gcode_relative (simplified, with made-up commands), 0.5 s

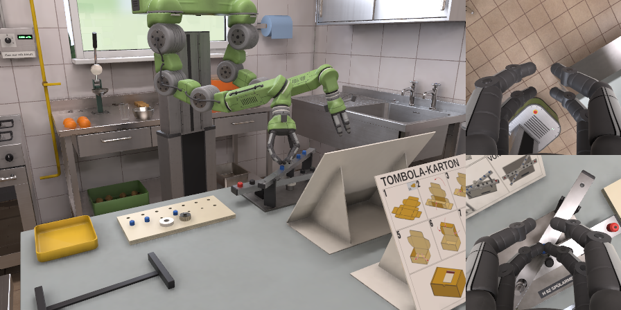R 616 -99 148, 39 -32 -87, -64 -77 0, 17, tips 18 -16 146, 18 16 147, -18 7 145, -18 -7 145. L 500 408 138, 24 24 -94, 71 -70 1, 17, tips 18 16 146, 18 -17 147, -18 -16 147, -18 17 147. Base. Camera 1433 -992 554, -73 61 -31, 64 77 -1

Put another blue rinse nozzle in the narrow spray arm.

T1 G91 G1 X15.8 Y-90.4 Z11.8 A-0.1 B0.0 C-3.0 S33.6
T1 M100 (thumb) 0.0 -7.7 0.1
T1 M100 (index) 0.0 7.2 0.0
T1 M100 (middle) 0.0 16.1 1.2
T1 M100 (ring) 0.0 -17.0 1.4
T2 G91 G1 X-0.5 Y-0.1 Z0.3 A0.0 B0.0 C0.0 S16.9
